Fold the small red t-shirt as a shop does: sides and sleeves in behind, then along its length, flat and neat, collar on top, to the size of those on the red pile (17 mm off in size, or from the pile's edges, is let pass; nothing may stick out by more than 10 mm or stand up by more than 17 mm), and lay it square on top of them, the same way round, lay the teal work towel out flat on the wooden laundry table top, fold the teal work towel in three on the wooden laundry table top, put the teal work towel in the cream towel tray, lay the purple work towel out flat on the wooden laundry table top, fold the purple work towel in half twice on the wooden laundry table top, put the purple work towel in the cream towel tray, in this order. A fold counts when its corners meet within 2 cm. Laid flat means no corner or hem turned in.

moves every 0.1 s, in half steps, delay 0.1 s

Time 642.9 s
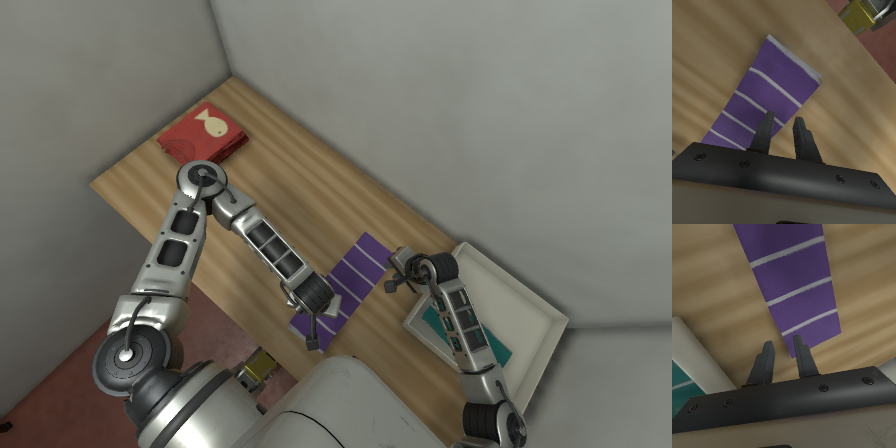C569 R550707293479596518437473573031e579655214 L498701269503600496402504521027e444637317

R491494495492522498503 L474500532484476483500
R489494494492524498500 L474500532483476484500
R488496493490524497500 L473500533483476484500
R488496493490526497500 L474502532484476483500
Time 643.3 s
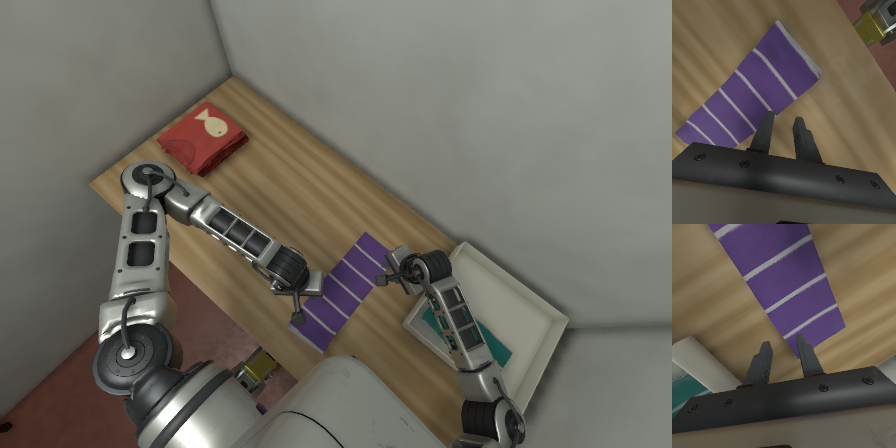C569 R548706292484598515450479584034e578654215 L492701276517598486402517502027e421636315

R486496493490528497505 L477502531484476483500
R483496493489528499500 L480500530483476484500
R483498493489528499504 L479500532483476484500
R483498493492530498500 L480500530482476486500
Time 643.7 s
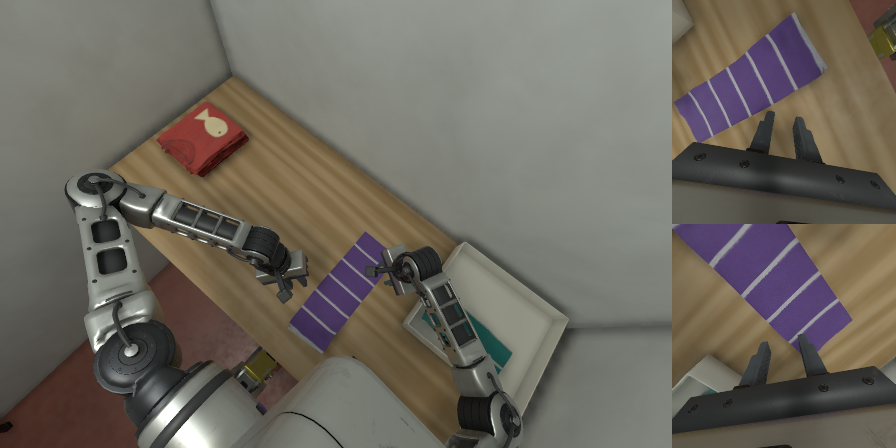C569 R545705291487599510466486593039e576654217 L488701281530593479405527484027e402634308

R480500492495530497500 L482500526481478488500
R480502492495532497500 L484502526478480491500
R480502492495532497506 L484504526474482493500
R478500491496532498500 L485506524473484495500
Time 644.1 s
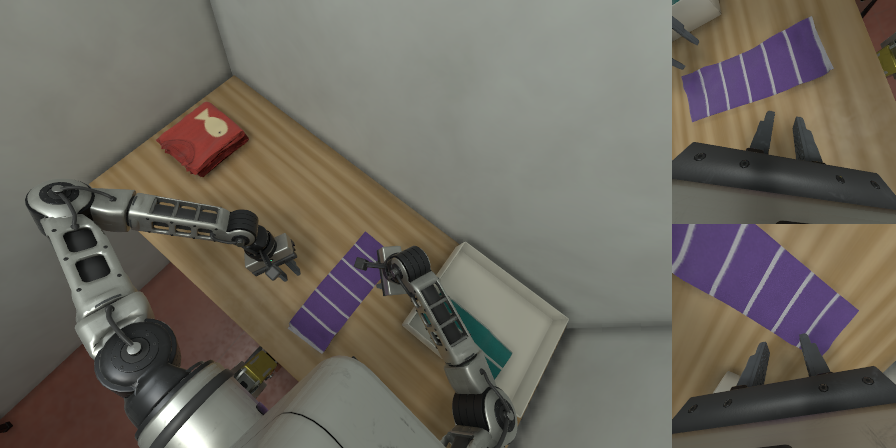C569 R541705289492599508491492599049e575654219 L483701288544585471413531462027e391631301

R473502491496532500500 L485506524472486497500
R473502491496532500500 L488508523472486497500
R475504491496530498505 L489510521473486495500
R473504491495530497500e483514507 L490510519475488496500
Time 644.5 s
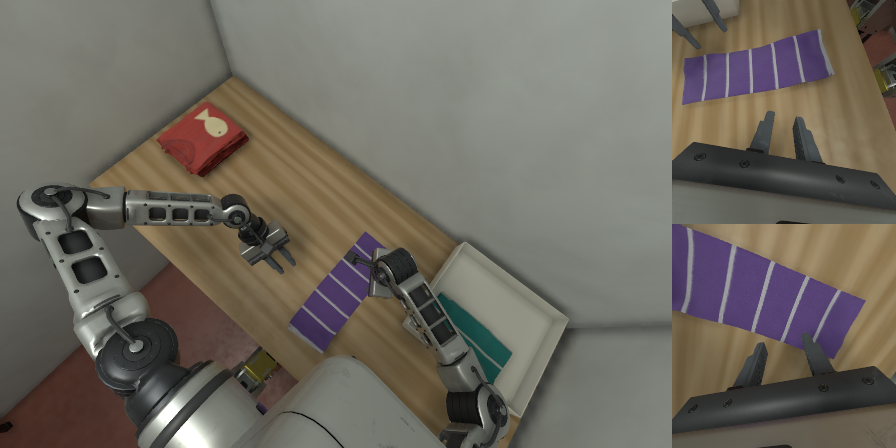C569 R535705287494600506515494599054e572656220 L480703293550576459419525446027e389630299

R472504492495528497503e480516508 L490510519477488497500
R472504492496528498500 L491512518478488495500
R472504492496528498500 L492512516478488495503
R472504492496526498500 L493512514479488498500
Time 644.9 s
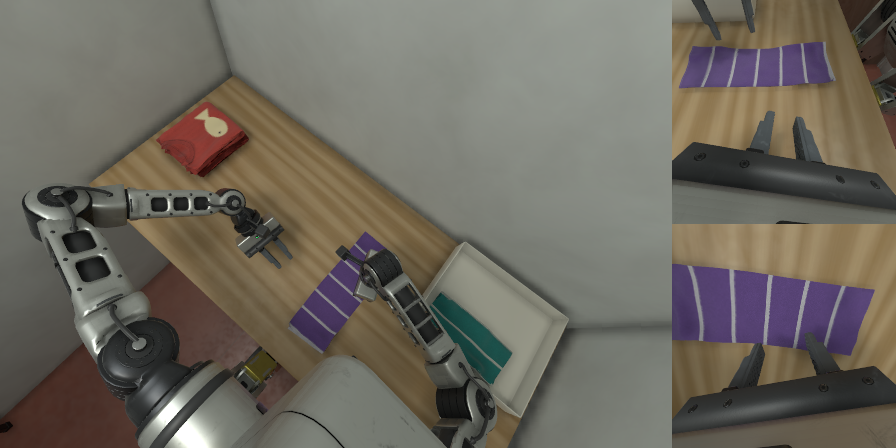C569 R530706285497600504534497594057e569659222 L478705297556568452425518437027e389632299

R475506491496522498504 L495512513480490499500
R477506492496520498500 L495510513481490497500
R479506493498520499500 L496510512484490496500
R478504495498520499500 L494510511486492497500
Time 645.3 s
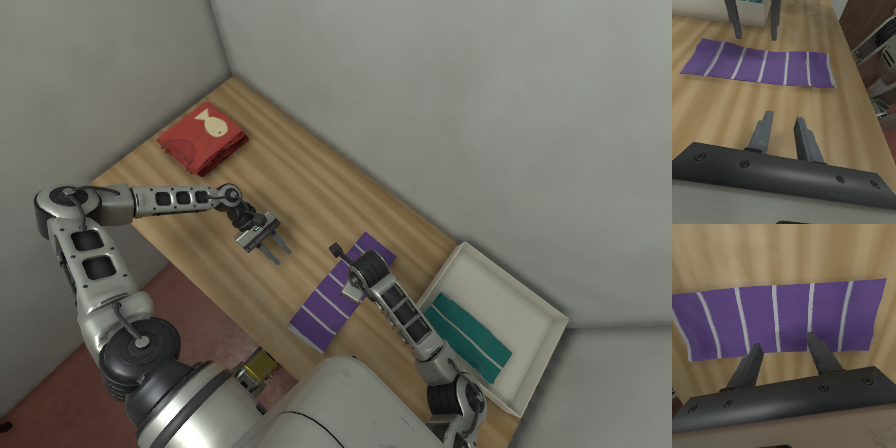C569 R524707284499600502552499586061e565661223 L477708301563557447431508428030e391634300

R480504494498518499503 L497508510486492497500
R482504495498516499500 L498508508488492498500
R484504496497512501500 L498508508489494499500
R490502497497506501500
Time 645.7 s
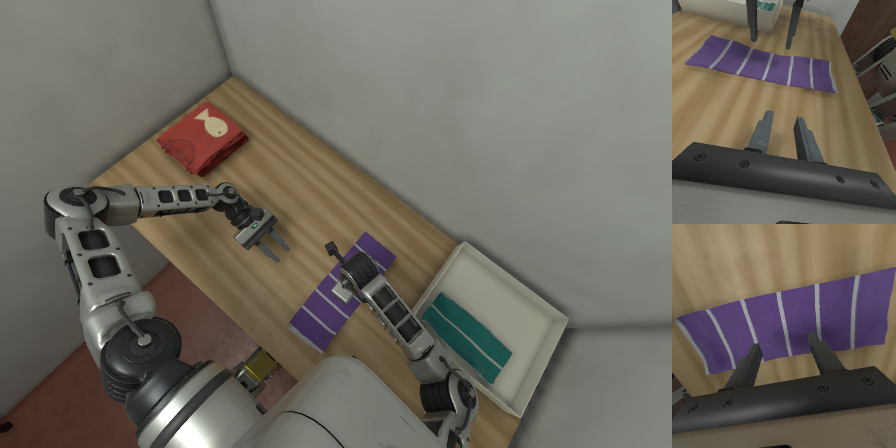C569 R520708282500600501561499579064e563662224 L476709302566551446435502424030e393636301

L499500502497498501500
hold
L500500500500500500500
R502502501
R502508501
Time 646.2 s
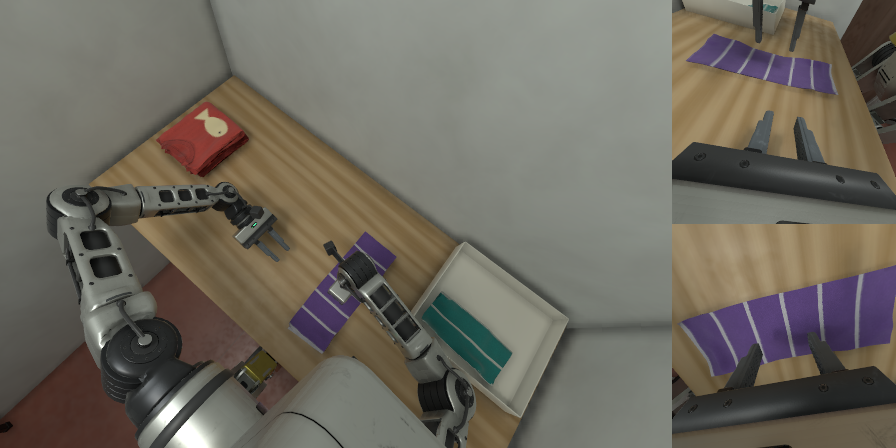C569 R519708282499600500564501577064e562663225 L476710303567550445437500422030e393637301

R502514501
R501518503
R501524503
R500526504501500498500
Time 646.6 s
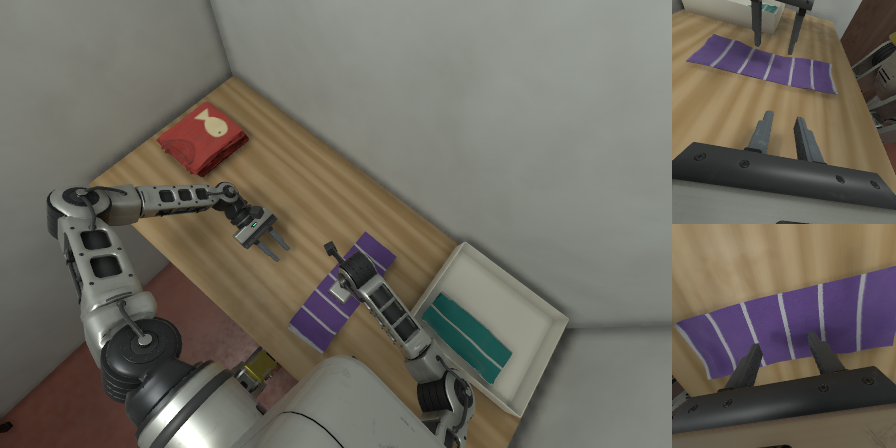C569 R519711282499600500563501577064e561663224 L476710303567550445437500423030e393637301

R501528503
R501526503
R501524503
R501520503
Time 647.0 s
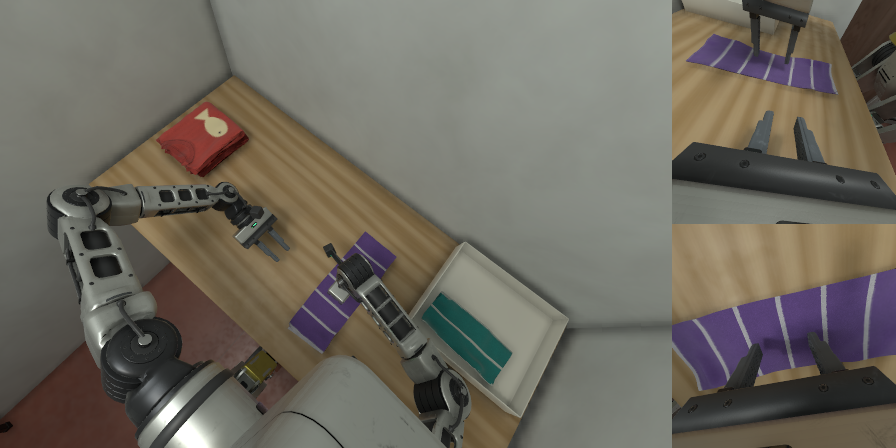C569 R519717283500600500564500577064e560665224 L476710303567550445437500423030e393637301

R501516503
R499510502
R500504500
hold
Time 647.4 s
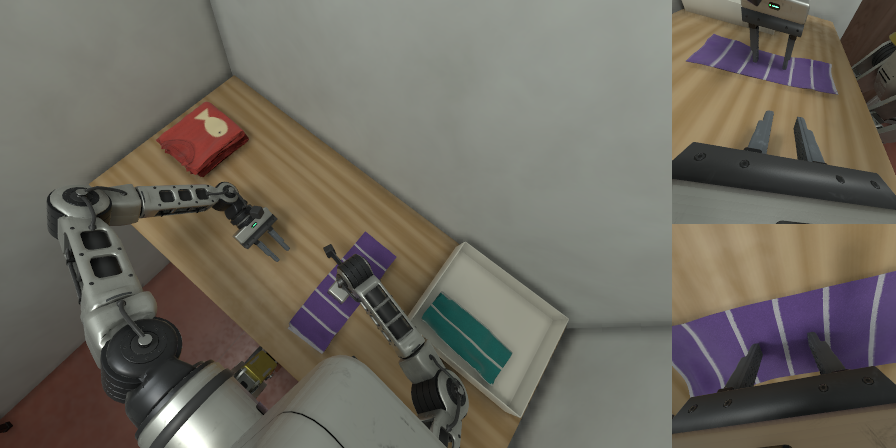C569 R520720284500600500563500577064e559666224 L476710303567550445437500423030e393637301

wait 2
R500502500
R500506500
R500508500
R500508500
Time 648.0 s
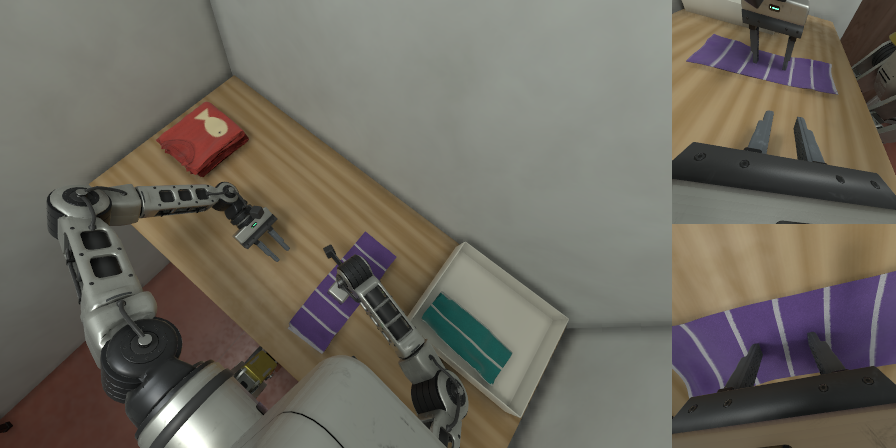C569 R520721284500600500564500577064e559666224 L476710303567550445437500423030e393637301

R500508500
hold
hold
R500508500500500500497
hold
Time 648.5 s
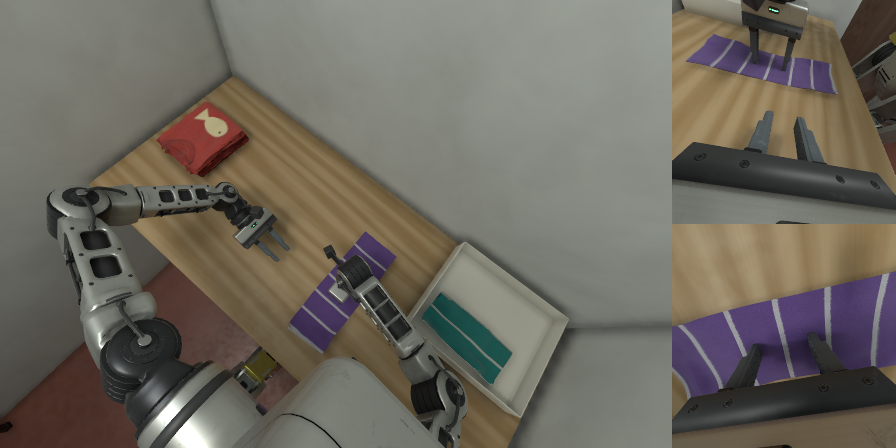C569 R520722284500600500564500577064e559666223 L476710303567550445437500423030e393637301

L500500500
hold
R500506500500500500495
hold
R500508500500500500497
